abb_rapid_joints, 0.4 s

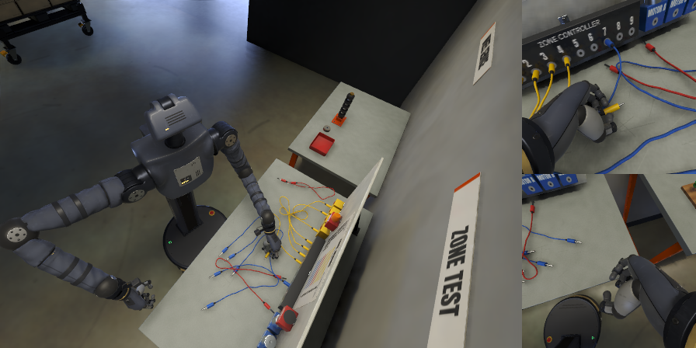R joints -2 106 -39 119 100 -21 49, 359 -376 138, -18 59 -79, 84 -32 -43, 13, tips 17 27 107, 17 67 107, 7 44 74, -10 40 66, -21 39 59. L joints 9 18 -19 94 20 -53 35, 548 142 -2, 6 -40 -92, -99 -13 -1, 4, tips 17 -35 107, 17 -66 107, 6 -43 74, -10 -40 66, -22 -39 59. Torso joints 814. Base. Camera 711 -249 1311, -36 45 -82, 67 73 11
T_ROB_R: MoveAbsJ [-1.7,106.4,-39.2,119.1,100.5,-20.7,48.7], vmax, fine, tool0;
T_ROB_R: g_MoveTo 13.5;
T_ROB_R: Set_thumb [17.0,26.8,106.7];
T_ROB_R: Set_index [17.4,66.8,107.5];
T_ROB_R: Set_middle [6.5,43.8,73.9];
T_ROB_R: Set_ring [-9.5,40.2,66.1];
T_ROB_R: Set_little [-21.4,39.1,59.4];
T_ROB_L: MoveAbsJ [8.8,17.6,-19.4,93.8,20.3,-52.7,34.8], vmax, fine, tool0;
T_ROB_L: g_MoveTo 4.4;
T_ROB_L: Set_thumb [17.4,-35.4,106.7];
T_ROB_L: Set_index [17.5,-66.2,106.7];
T_ROB_L: Set_middle [5.9,-43.5,74.1];
T_ROB_L: Set_ring [-9.8,-40.1,66.1];
T_ROB_L: Set_little [-21.7,-39.0,59.2];
Set_torso [814.3];
Set_base [0.0,0.0,0.0];

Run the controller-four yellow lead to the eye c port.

T_ROB_R: g_MoveTo 13.7;
T_ROB_R: Set_thumb [17.1,26.8,106.7];
T_ROB_R: Set_index [17.4,66.6,107.5];
T_ROB_R: Set_middle [6.5,43.9,74.1];
T_ROB_R: Set_ring [-9.5,40.3,66.2];
T_ROB_R: Set_little [-21.2,39.1,59.4];
T_ROB_L: MoveAbsJ [8.7,17.6,-19.5,93.6,20.4,-52.8,34.8], vmax, fine, tool0;
T_ROB_L: g_MoveTo 1.8;
T_ROB_L: Set_thumb [17.3,-36.3,106.5];
T_ROB_L: Set_index [17.6,-64.5,108.0];
T_ROB_L: Set_middle [5.8,-43.7,73.6];
T_ROB_L: Set_ring [-10.3,-40.1,66.5];
T_ROB_L: Set_little [-21.5,-39.0,59.3];
